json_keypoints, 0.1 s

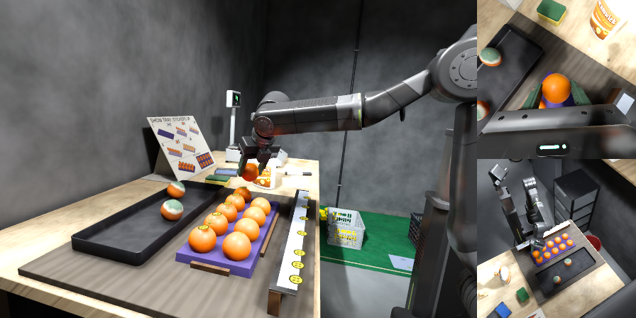R -107 -564 130, -36 -37 -86, -71 71 0, 56. Base. Camera 628 -317 319, -91 -36 -19, -37 93 5
{"arm": {"points": [-63.7, -520.3, 232.5, -80.3, -590.9, 129.6, -133.9, -537.5, 129.5]}, "base": [0.0, 0.0, 0.000]}

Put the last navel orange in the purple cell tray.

{"arm": {"points": [-61.2, -477.4, 224.2, -78.8, -544.7, 119.9, -129.8, -493.1, 120.4]}, "base": [-0.1, -0.1, 0.000]}
